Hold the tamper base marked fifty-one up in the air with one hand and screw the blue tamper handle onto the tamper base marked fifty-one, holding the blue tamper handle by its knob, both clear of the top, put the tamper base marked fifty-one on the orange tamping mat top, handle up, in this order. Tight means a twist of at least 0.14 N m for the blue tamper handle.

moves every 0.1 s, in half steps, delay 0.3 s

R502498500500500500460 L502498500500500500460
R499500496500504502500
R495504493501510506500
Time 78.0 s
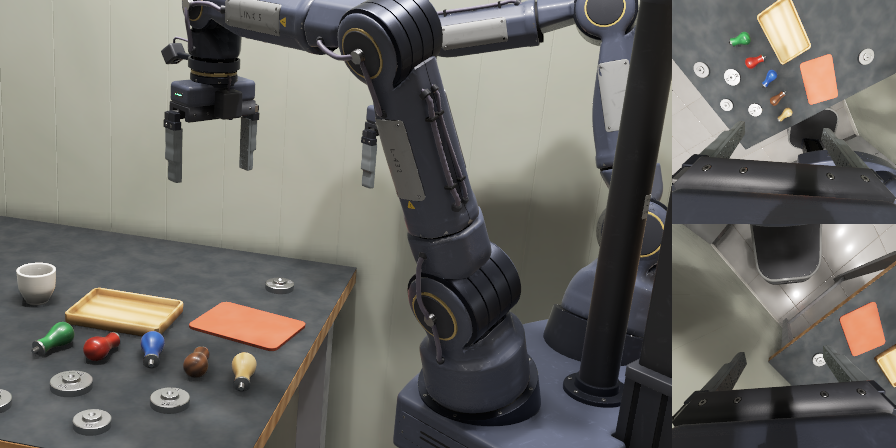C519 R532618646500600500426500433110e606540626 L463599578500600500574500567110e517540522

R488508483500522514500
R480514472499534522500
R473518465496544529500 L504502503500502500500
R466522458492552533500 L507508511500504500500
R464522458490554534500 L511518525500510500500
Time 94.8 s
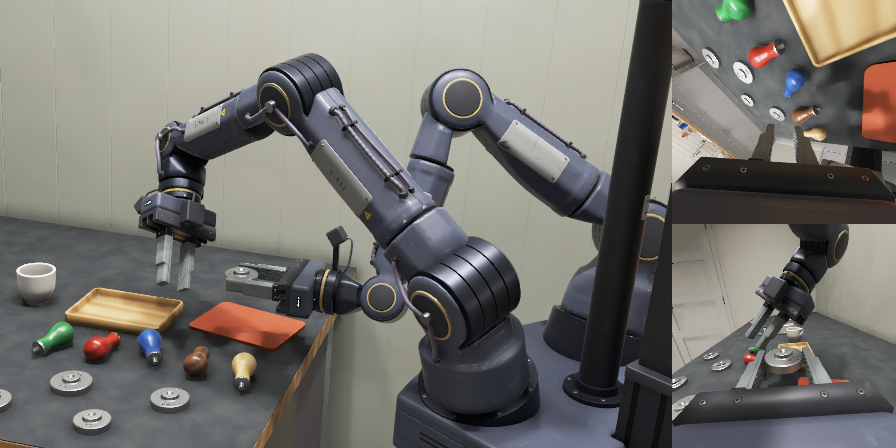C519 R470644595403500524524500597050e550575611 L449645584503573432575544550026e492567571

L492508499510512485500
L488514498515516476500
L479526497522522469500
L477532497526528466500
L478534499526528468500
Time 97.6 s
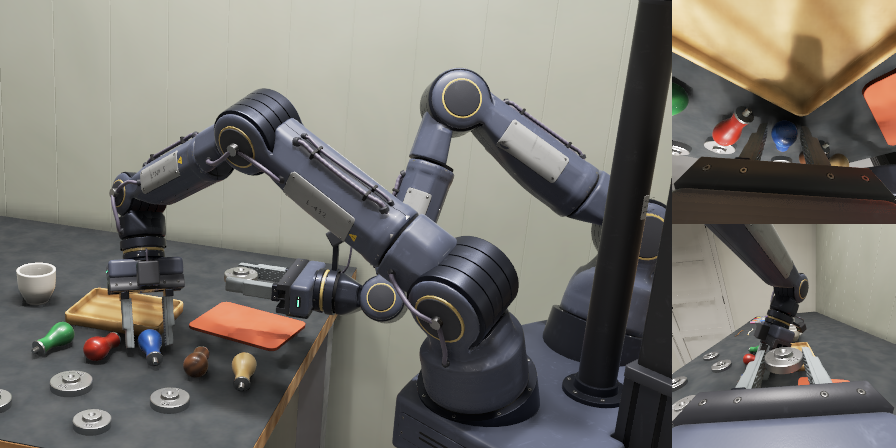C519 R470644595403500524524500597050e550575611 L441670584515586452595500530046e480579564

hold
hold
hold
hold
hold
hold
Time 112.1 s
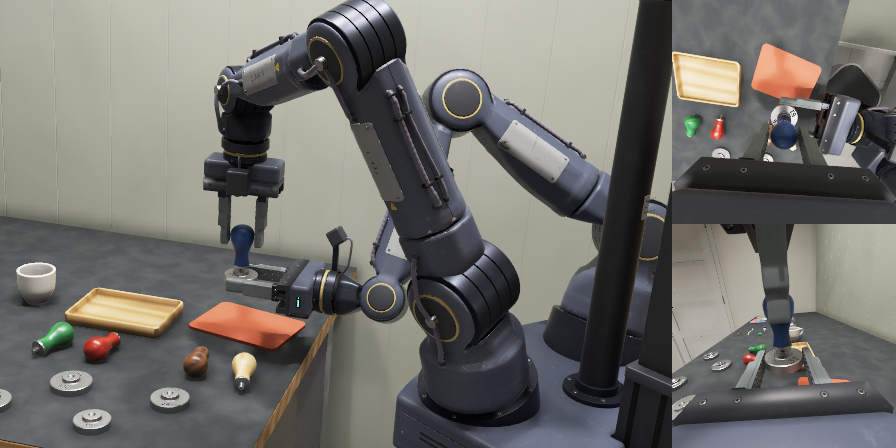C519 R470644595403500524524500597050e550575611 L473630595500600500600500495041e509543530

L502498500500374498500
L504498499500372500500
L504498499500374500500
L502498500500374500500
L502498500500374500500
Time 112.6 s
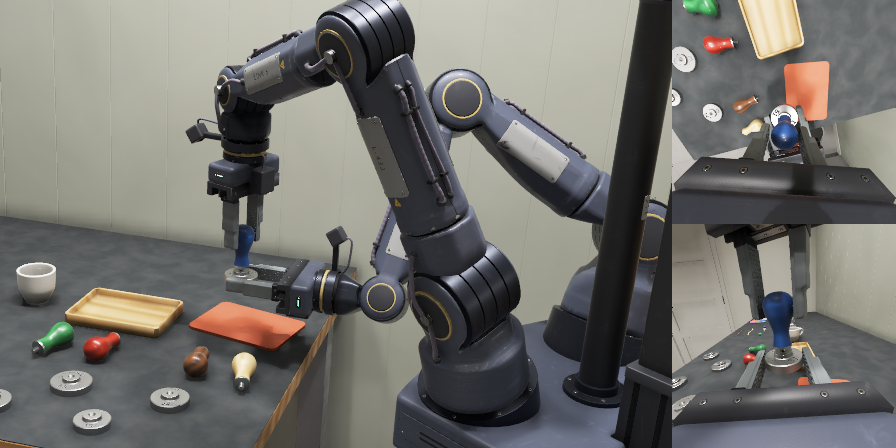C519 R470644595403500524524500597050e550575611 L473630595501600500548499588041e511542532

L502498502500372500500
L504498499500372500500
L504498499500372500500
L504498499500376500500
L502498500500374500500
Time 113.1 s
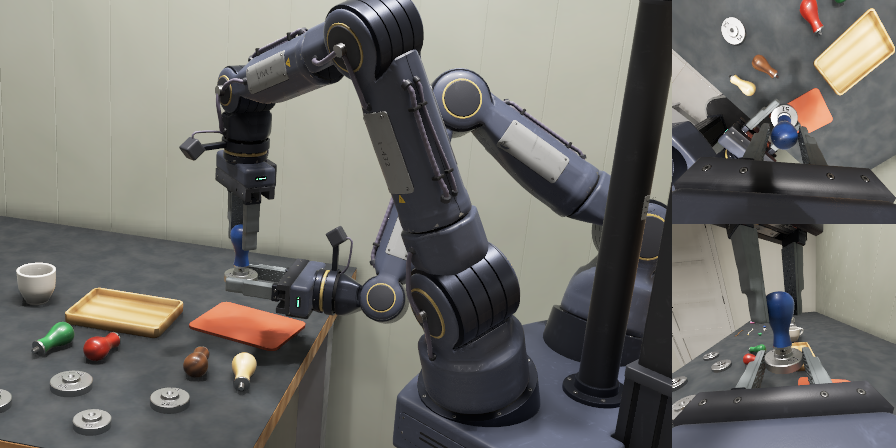C519 R470644595403500524524500597050e550575611 L473630595500600500443500582041e514541534

L502498500500380500500e503500508
L502498500500394500491
L502498500500430500500
L504498499500466500500
hold
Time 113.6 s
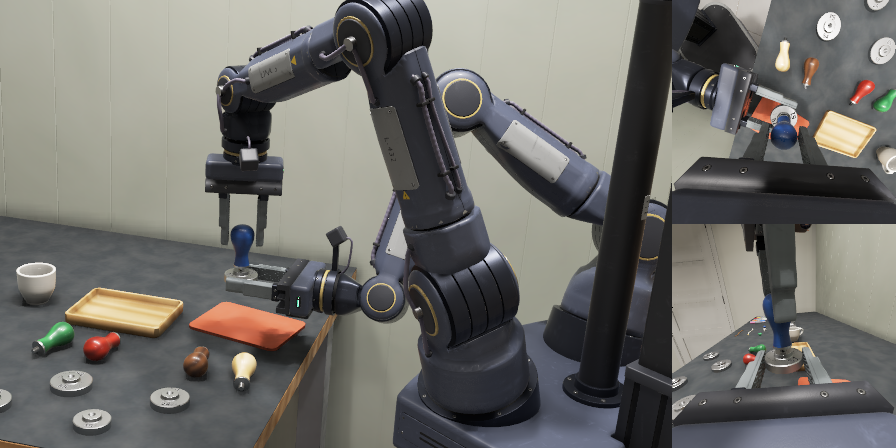C519 R470644595403500524524500597050e550575611 L473630595500600501401500486041e516540537

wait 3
L502498500500500500495
hold
hold
L504498499500544500500
L504500499500590500500
L504500499500616500500
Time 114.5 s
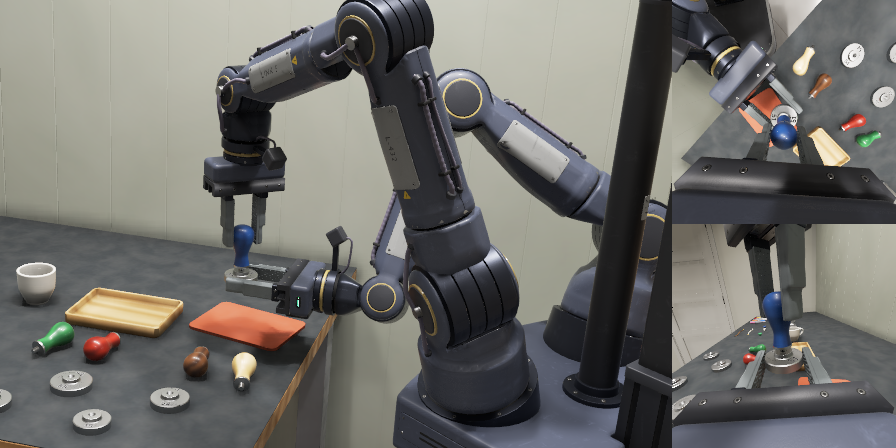C519 R470644595403500524524500597050e550575611 L473630595500600501411501454035e516540537

L502498500500622500500
L502498500500626500500
L504498499500626500500
L504500499500626502500
L504500499500628500500
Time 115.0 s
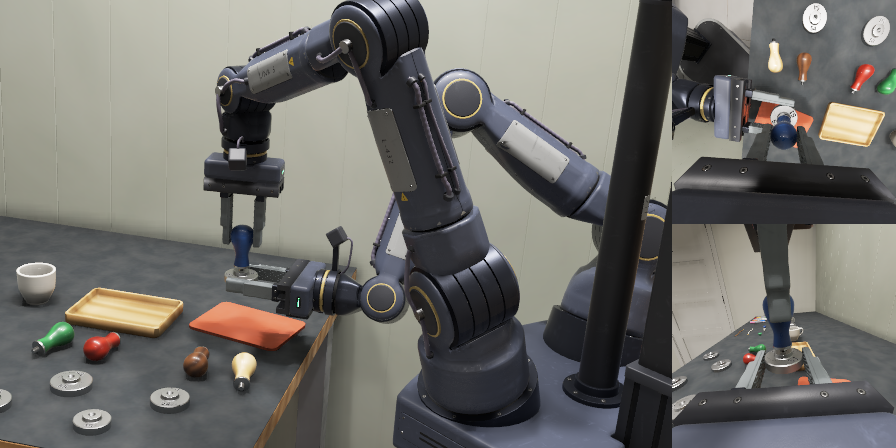C519 R470644595403500524524500597050e550575611 L473630595500600500403500525035e515540536

L504500499500626500500
L502498500500626500500
L504498499500626500500
L504500499500626500500
L504500499500628500500
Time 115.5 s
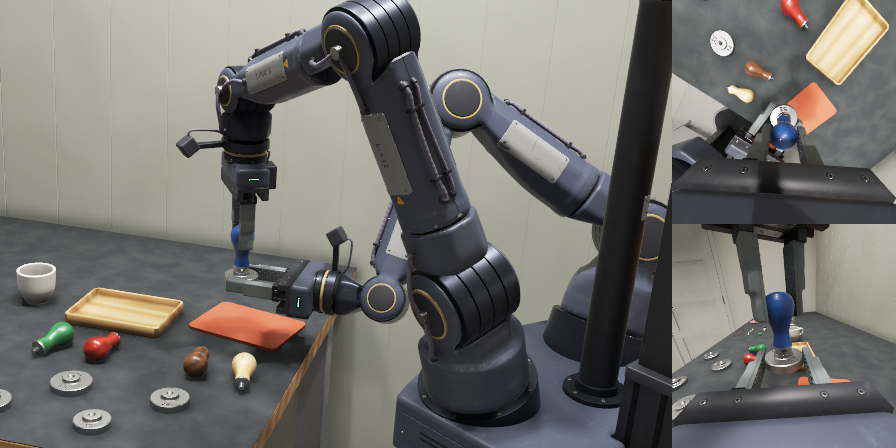C519 R470644595403500524524500597050e550575611 L473630595500600500480500598035e512541533

L504500499500624500500
L502498500500626502500
L502498498500628502500
L502498498500628502500
L504500498500628502500
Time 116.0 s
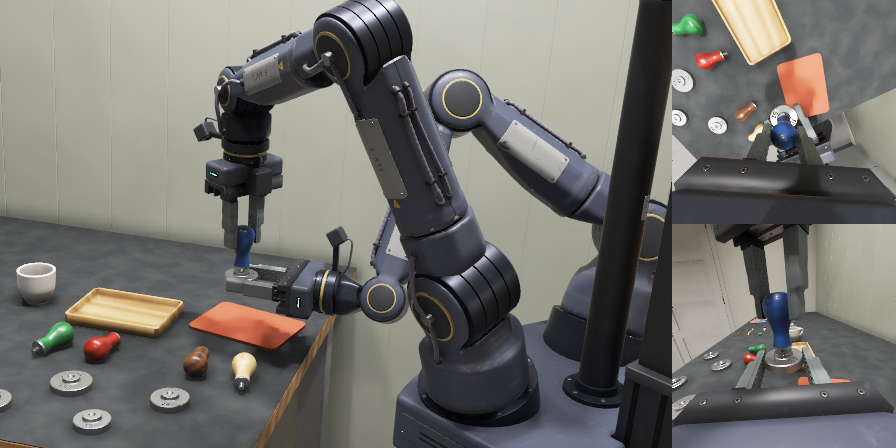C519 R470644595403500524524500597050e550575611 L473631595501600501579499561035e510542532

L504500499500628502500
L502500500498626500500
L502500500498626500500
L502498500500626502500
L504498498500630502500
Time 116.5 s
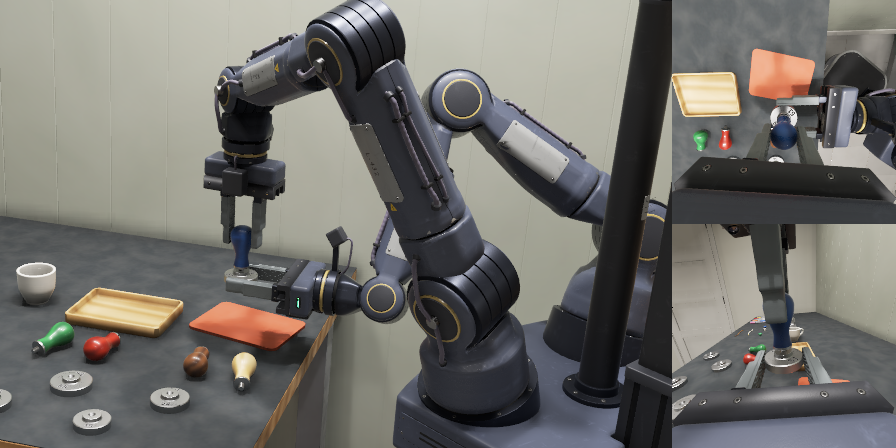C519 R470644595403500524524499597050e550575611 L473631595500600501590500456035e508544530

L504498498500626500500
L502500500500624500500
L502500500500624500500
L502498500500624500500e481512490
L504498499500602500510
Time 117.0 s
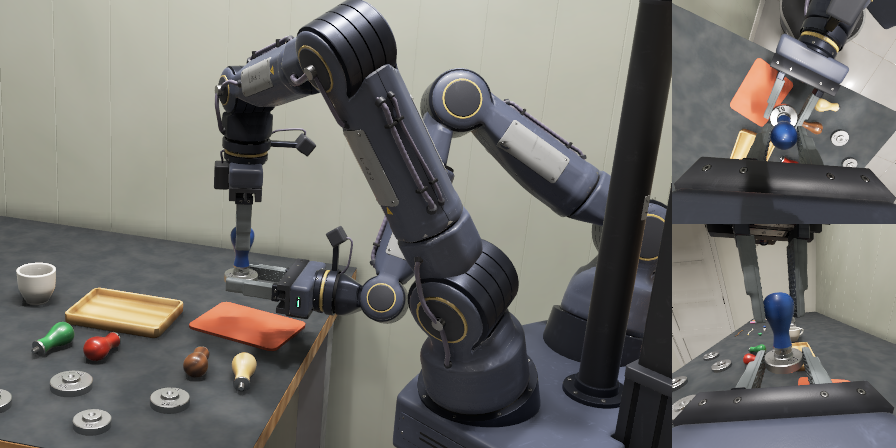C519 R470644595403500524524500597050e550575611 L473631595500600500498500400035e505545528

L502500500500528500506
L502500500500446500500
L502498500500394500500
L504498499500376500500
L504498499500374500500
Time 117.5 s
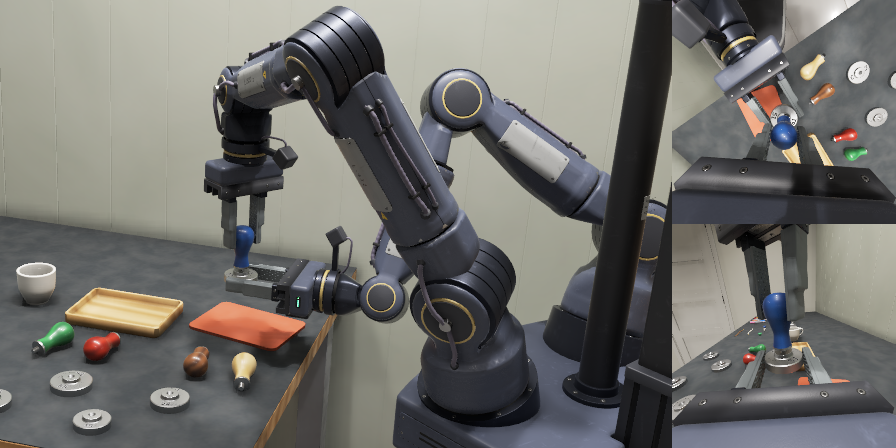C519 R470644595403500524524500597050e550575611 L473631595500600500425501434035e502547526

L504498499500374500500
L504498499498374500500
L502498500498372500500
L502498502500374500500
L502498502500372500500
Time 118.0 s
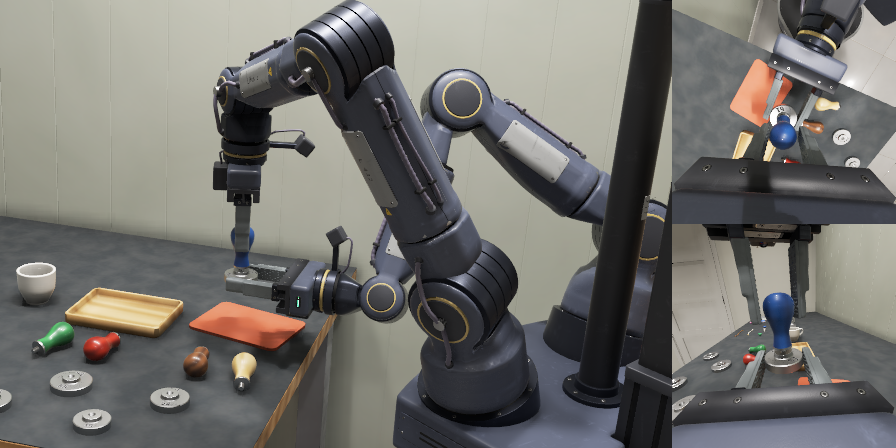C519 R470644595403500524524500597050e550575611 L473631594500600501517501402041e505545528

L504498499500372500500
L502498500500374500500
L504498499500374500500
L504498499500374500500
L504498499500374500500
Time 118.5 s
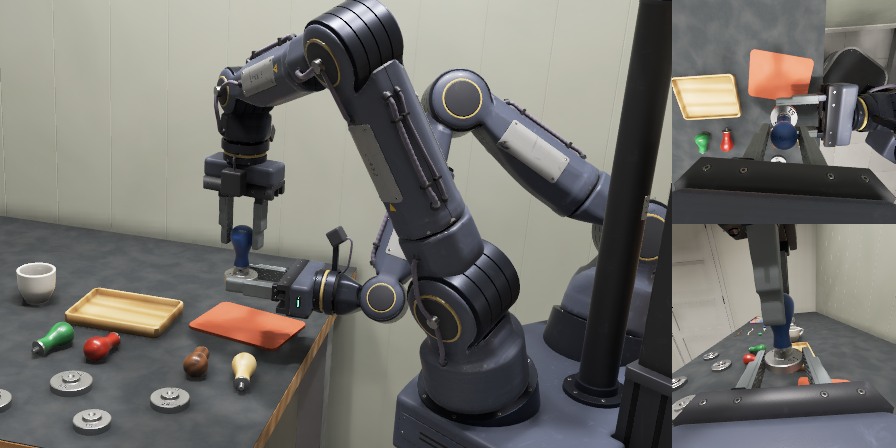C519 R470644595403500524524500597050e550575611 L473631595500600500596500473041e508544530

L502498500500374500500
L502498500500374500500
L502498500500374500500
L504498499500374498500
L504498499500374498500
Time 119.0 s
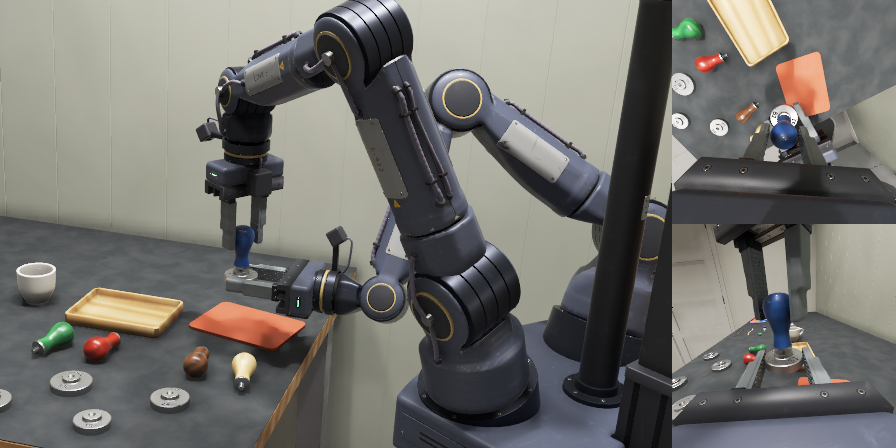C519 R470644595403500524524500597050e550575611 L473631595500600501566500575041e511542532

L502498500500374500500
L502498500500376500500
L504498499500374500500
L504498499500376500500
L504498499498372500500
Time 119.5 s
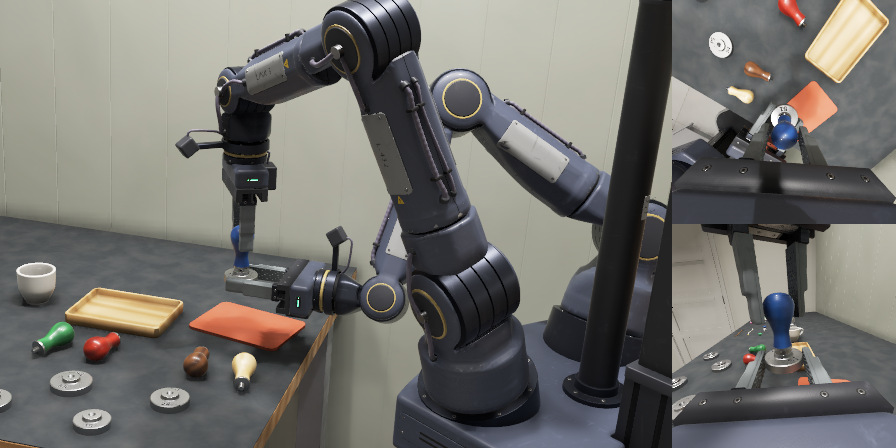C519 R470644595403500524524500597050e550575611 L473631595500600500462500592041e513541534

L502498500498372500500
L502498500500378500500
L502498500500392500491
L504498499500432500500
L504498501500466502500
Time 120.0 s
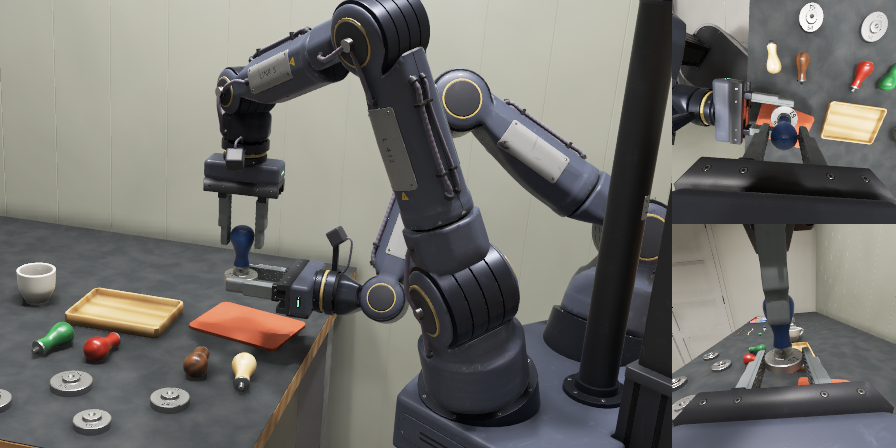C519 R470644595403500524524500597050e550575611 L473631595500600500400501507041e516540537

L502498500500490502500
L502498500500498500495
hold
hold
hold
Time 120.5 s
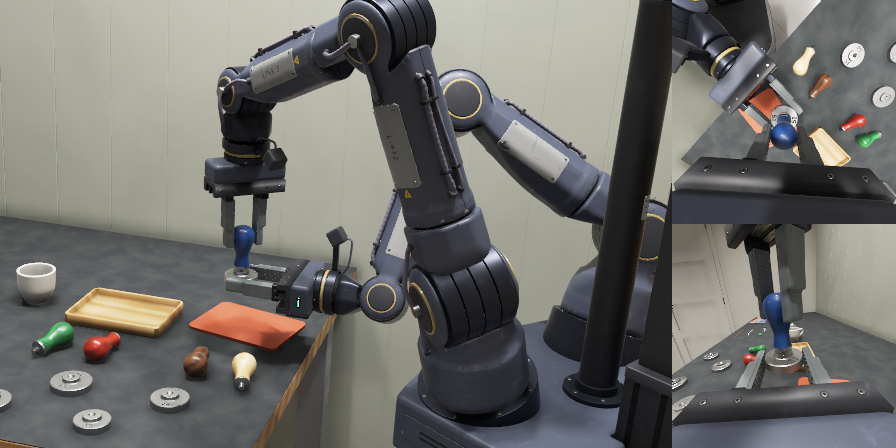C519 R470644595403500524524500597050e550575611 L473631595500600500411500454035e517539538

hold
L502498500500544502500
L502498500500590502500
L502500500500616500500
L502500500500624500500
L504498499500628500500
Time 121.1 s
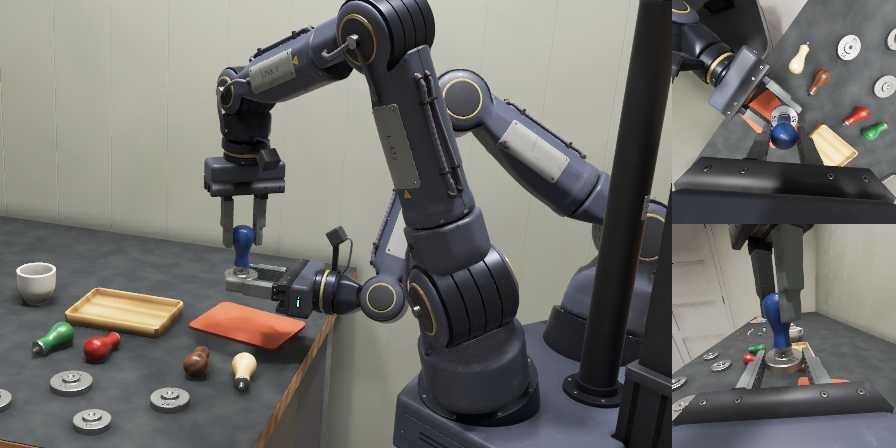C519 R470644595403500524524500597050e550575611 L473631595500600500404500472035e517540538

L504498499500628502500
L504498499500626500500
L502498500500628500500e482506488
L502498500500628500500
L504500499500628500500
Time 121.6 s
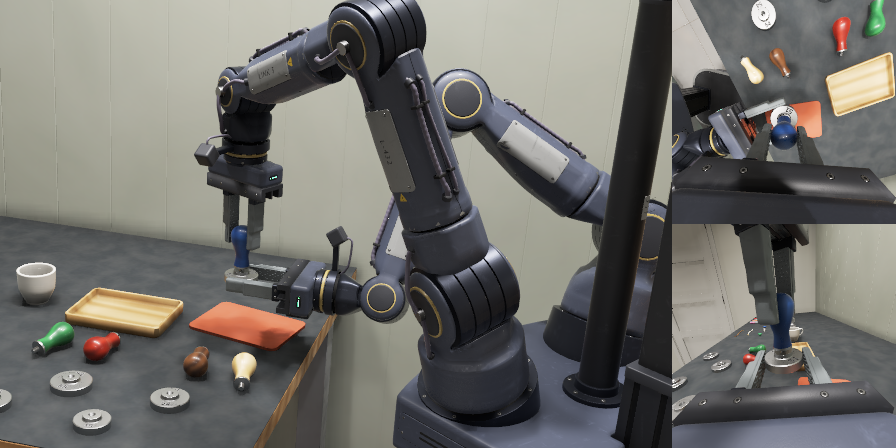C519 R470644595403500524524500597050e550575611 L473631595500600500431500572035e514541535

L504500499500628500500
L504498499500626500500
L504498499500628500500
L504498499500628500500
L504500499500626500500
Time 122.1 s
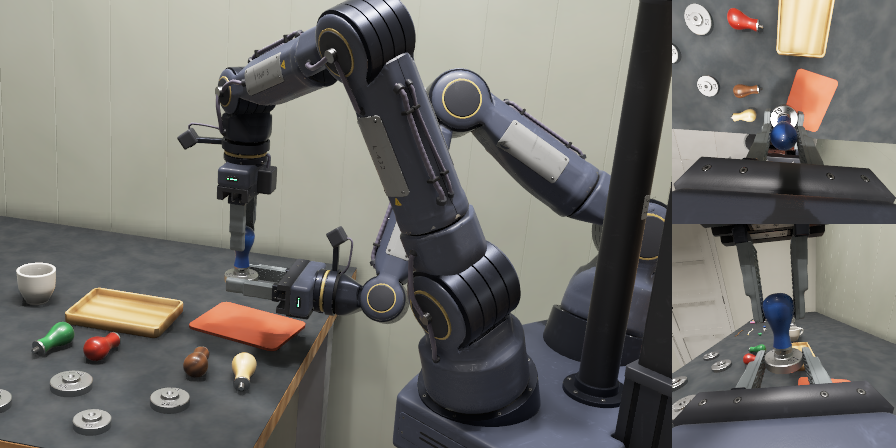C519 R470644595403500524524500597050e550575611 L473631595500600500534500594035e511542533

L502500500500624500500
L502498498500626500500
L502498498500626500500
L504498498500628500500
L504498499500626500500
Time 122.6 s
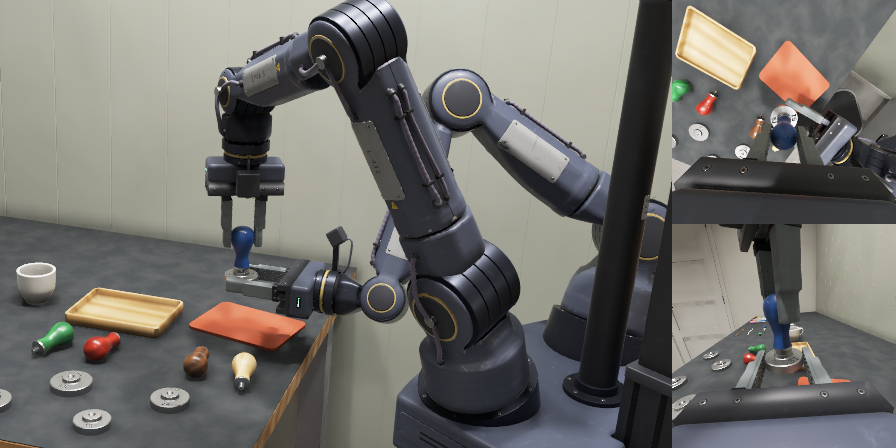C519 R470644595403500524524499597050e550575611 L473631595500600500599500510035e509543531

L504498499500628502500
L502498500500628500500
L502500498500624500500
L502500498500626500500
L504498498500630502500
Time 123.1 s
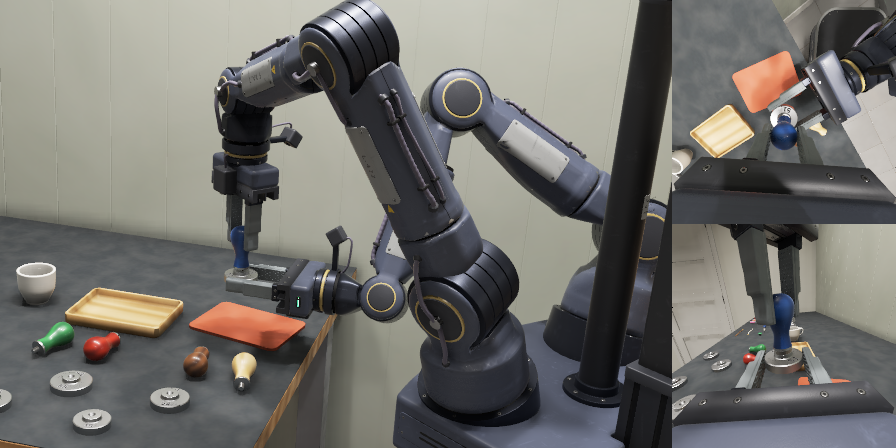C519 R470644595403500524524500597050e550575611 L473631595500600501552501415035e506544529

L502498500500626502500
L502498500498622502500
L502500500498600500510
L502500500500526500506
L502498500500446500500
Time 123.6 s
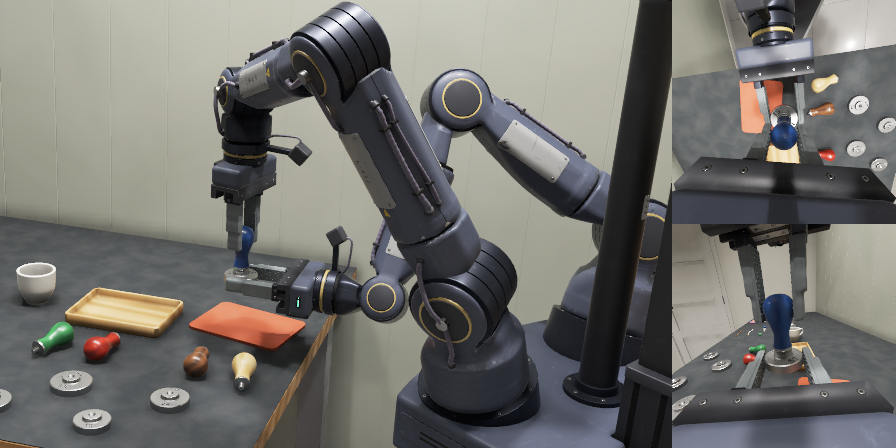C519 R470644595403500524524500597050e550575611 L473631595501600501447501416035e504546527

L504496499500394502500
L504498499498378502500
L504498499500376500500
L502498500500374500500
L504498499500372500500
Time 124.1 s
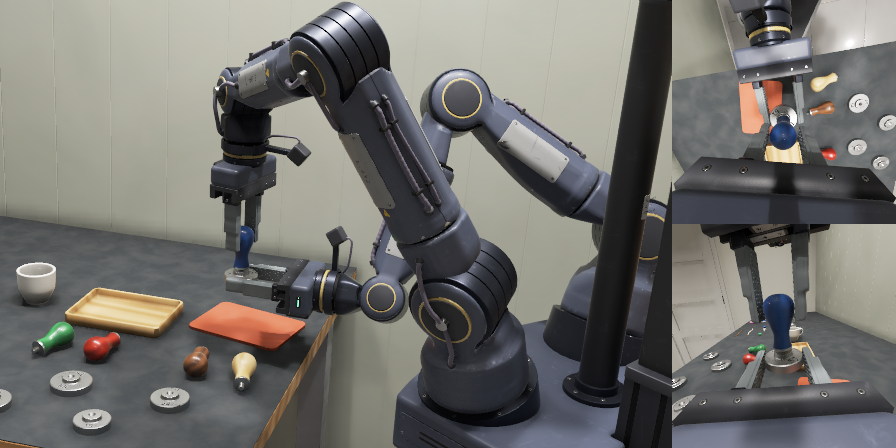C519 R470644596403500524524500597050e550575611 L473631595500600501463501407041e504546527

L502498500500372500500
L502498500500376500500
L502498500500372500500
L504498499500374500500
L504498499500376500500
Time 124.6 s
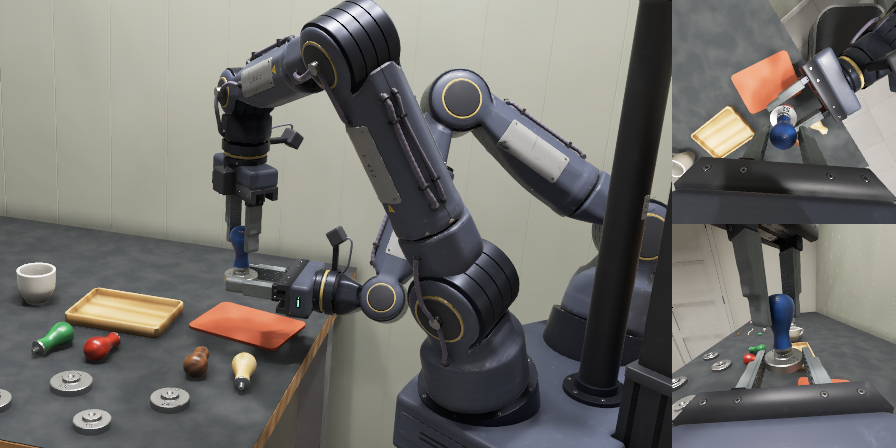C519 R470644595403500524524500597050e550575611 L473631594500600501568500426041e507544529

L504498499500372500500
L502498502500374498500
L504498501500372498500
L504498499500374500500
L504498499498374500500e503500506
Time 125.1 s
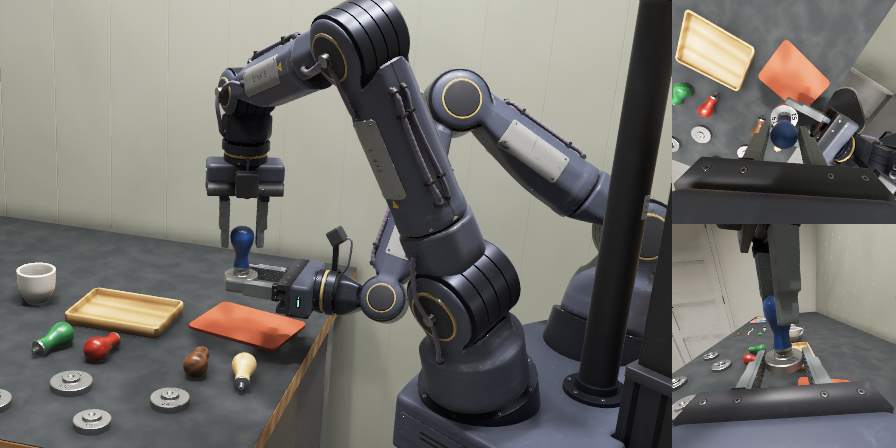C519 R470644595403500524524500597050e550575611 L473631594500600500596500529041e509543531

L502498500500374500500
L502500500500376500500
L502498500500372500500
L504498499500374500500
L502498500500372500500
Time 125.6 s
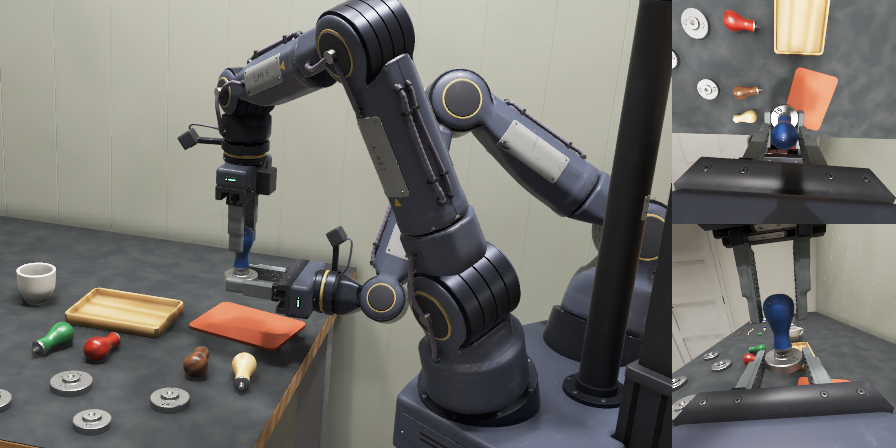C519 R470644595403500524524500597050e550575611 L473631595500600500517500599041e511542533

L504498499500372500500
L502498500500374500500
L504498499500374500500
L504498499500374500500
L504498499500380500500
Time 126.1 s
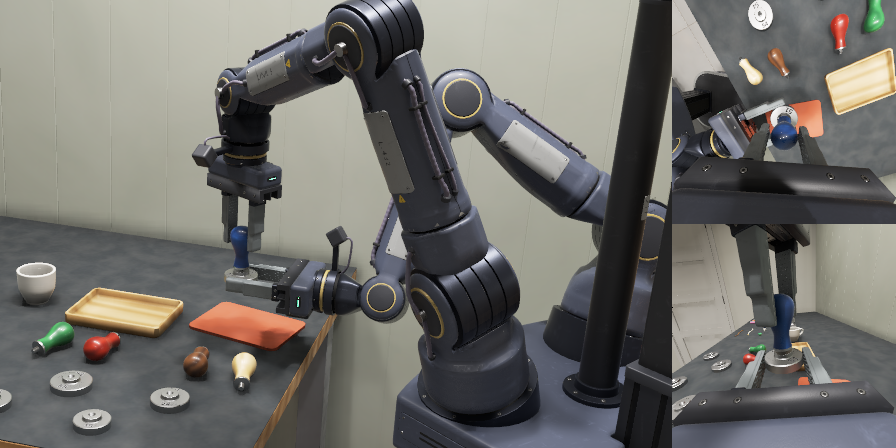C519 R470644595403500524524500597050e550575611 L473631595500600500419500558041e513541535

L502498500500396500491
L502498500500430500500
L502498502500466500500
hold
hold
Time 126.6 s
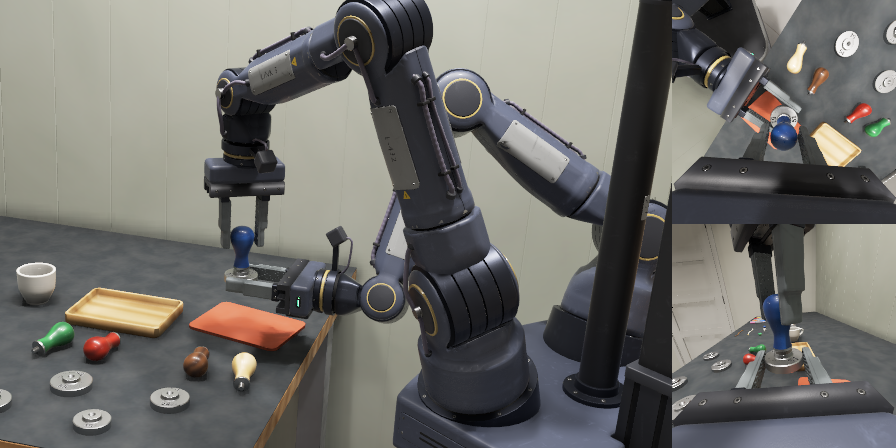C519 R470644595403500524524500597050e550575611 L473631594500600500408501462041e516540537

L504498499500500500495
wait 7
L504498499500544500500
L504498499500590502500
L504500499500618502500
L504500499500622500500
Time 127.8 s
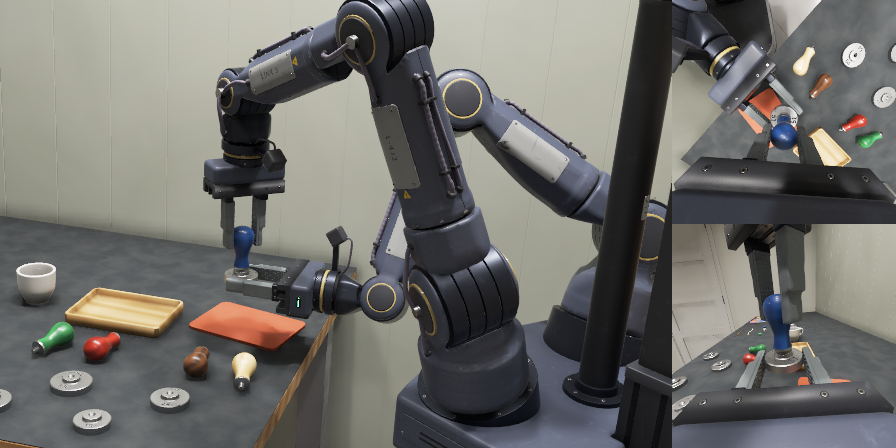C519 R470644595403500524524500597050e550575611 L473631595501600500411501454034e517540538

L504498501500624500500
L504498501500628500500
L504498499500628500500
L504500499500628500500
L504500499500628500500
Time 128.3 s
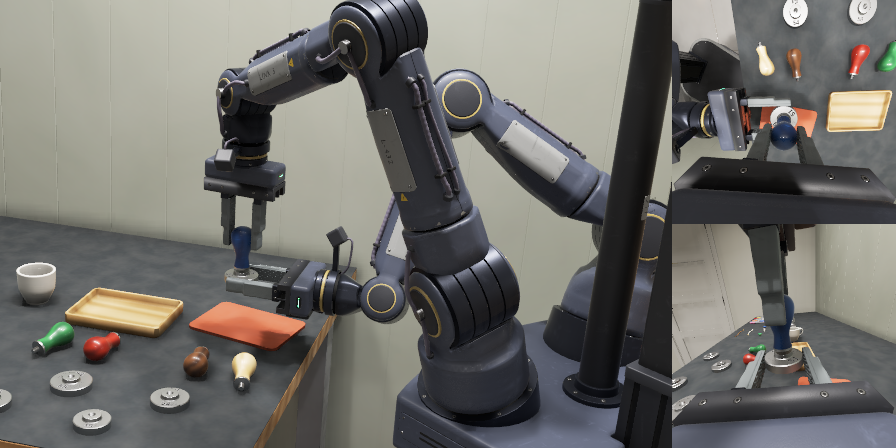C519 R470644596403500524524500597050e550575611 L473631595500600500411500545034e514540535

L504500499500626500500
L504498499500626500500
L504498499500626500500
L504498499500628500500
L504500499500626500500
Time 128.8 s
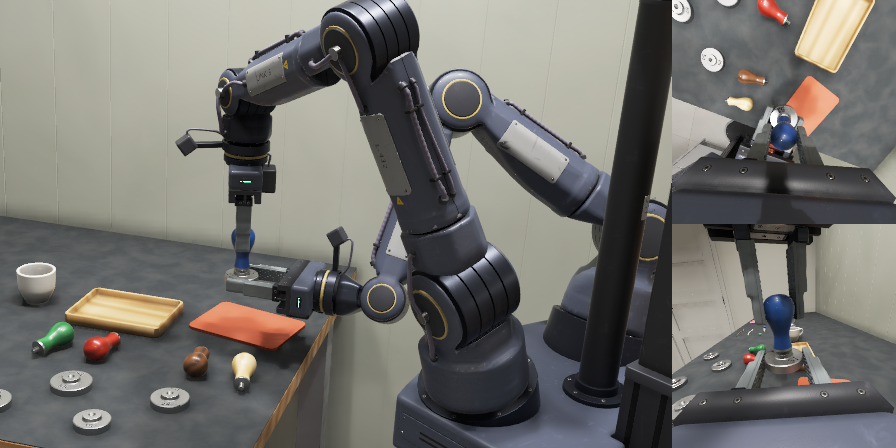C519 R470644595403500524524500597050e550575611 L473631595500600501502499600034e512542533

L504500499500628500500
L504500499500626500500
L504498499500628500500
L504498499500624500500
L504498499500628500500
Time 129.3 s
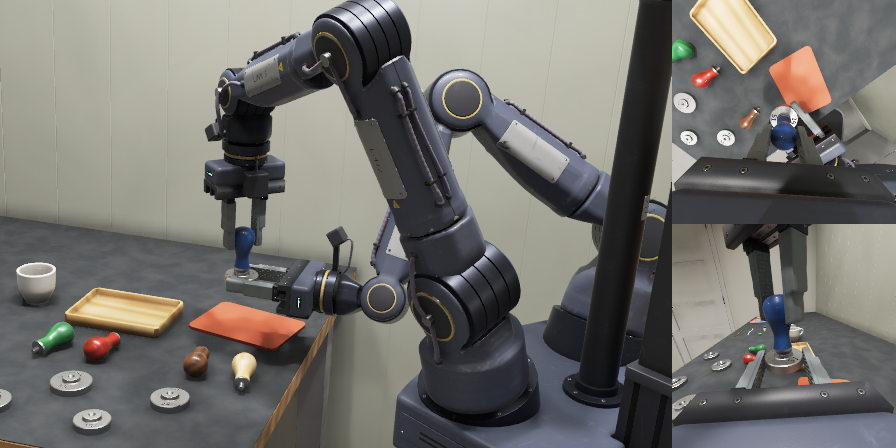C519 R470644595403500524524500597050e550575611 L473631595500600500591500542034e510543532

L504500499500626500500
L504500499500626500500
L502498498500628500500e483510490
L502498498500628500500
L502498500500624500500
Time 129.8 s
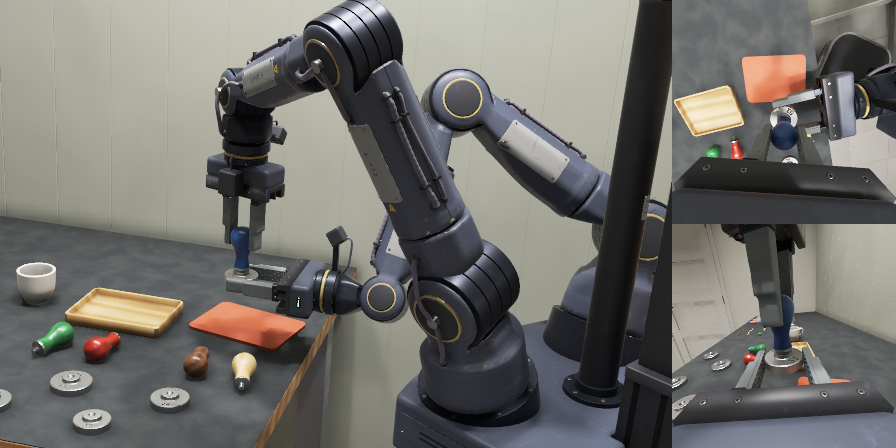C519 R470644595403500524524500597050e550575611 L473631595500600500578500437034e507544530

L504500499500626500500
L504500499500624500500
L502500500500620500500
L502498500500602500510
L502498500500528500507
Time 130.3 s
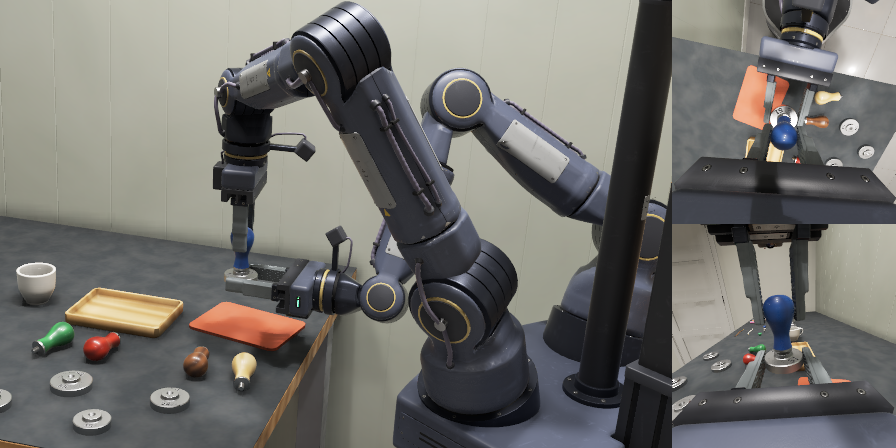C519 R470644596403500524524500597050e550575611 L473631595500600500476500403034e504546527

L504498499500446500500
L504498499500394500500
L504498501500376500500
L502498500500374500500
L502498500500374500500
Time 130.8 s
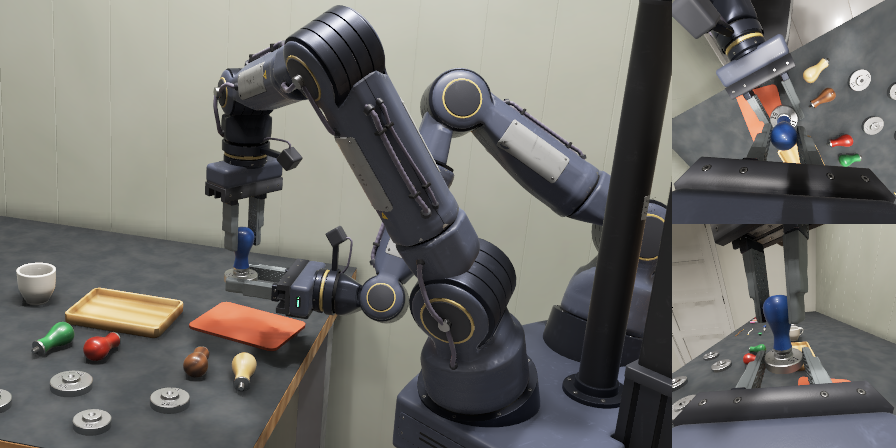C519 R470644595403500524524500597050e550575611 L473631595500600500436500424034e503547527

L502498500500374500500
L504498499500372500500
L504498499500374500500
L504498499498374500500
L502498500498372500500
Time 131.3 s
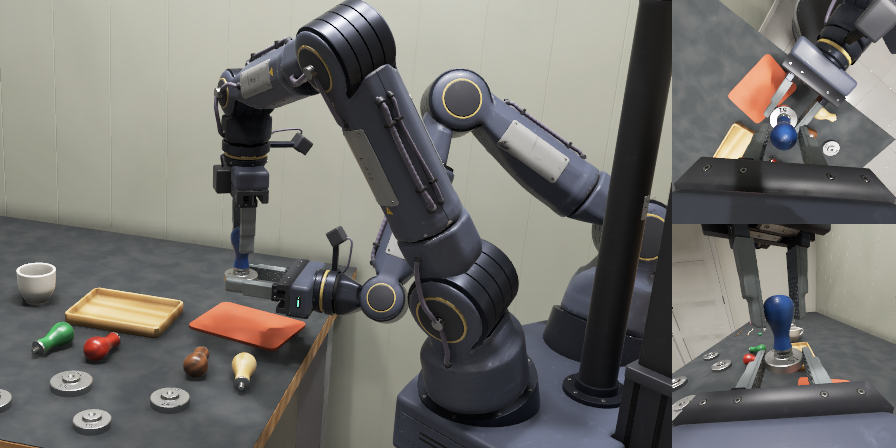C519 R470644595403500524524500597050e550575611 L473631595501600500539500408041e506545529

L502498500500374500500
L502498500500374500500
L504498499500374500500
L504498501500374500500
L504498499500374500500
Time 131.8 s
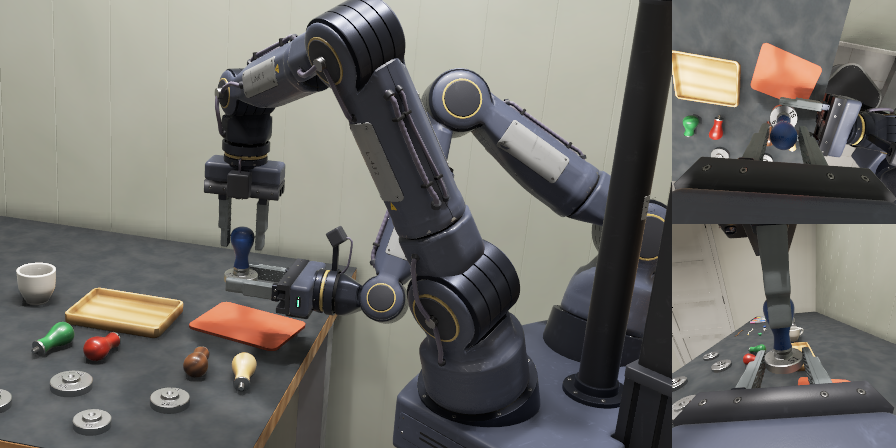C519 R470644595403500524524500597050e550575611 L473631595500600500600500495041e508543531

L502498500500374500500
L502498500500372500500
L502498500500372500500
L504498499500374500500
L504498499500374500500
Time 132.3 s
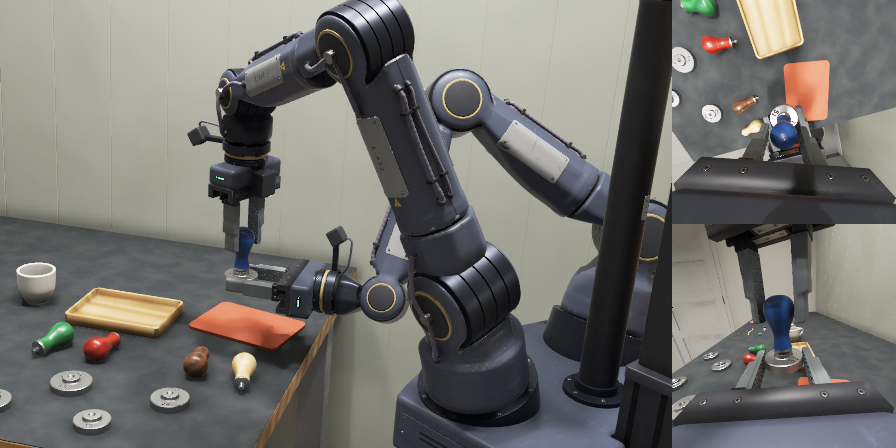C519 R470644595403500524524500597050e550575611 L473631595500600500549500587041e511542533

L504500499500374500500
L502500500500372500500
L502498500500374500500
L502496500500372500500e505498505
L502498500500374500500
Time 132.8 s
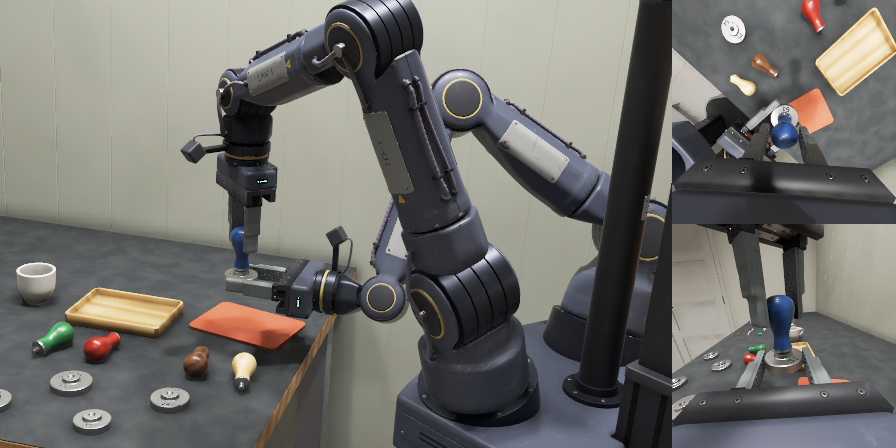C519 R470644595403500524524500597050e550575611 L473631595500600500442500582041e514541535

L502498500500382500500
L504498501500392500490
L504498499500430500500
L504498499500466500500
L502498500500490500500
